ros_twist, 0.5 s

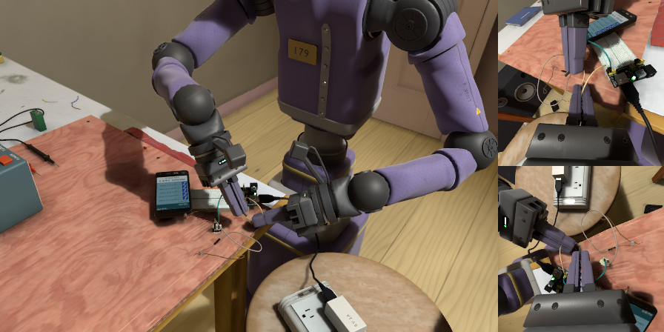R 378 46 47, 2 54 -84, 96 -25 -14, 2. L 357 77 23, 55 -75 -38, -83 -41 -38, 1. Camera 769 357 477, -66 -49 -57, -62 79 3

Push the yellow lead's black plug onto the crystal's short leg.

right_twist: {linear: {x: 0.000, y: 0.000, z: 0.000}, angular: {x: 0.00, y: 0.00, z: 0.00}}
right_gripper: {position: 0.000}
left_twist: {linear: {x: 0.001, y: 0.000, z: 0.000}, angular: {x: -0.01, y: -0.01, z: 0.00}}
left_gripper: {position: 0.007}
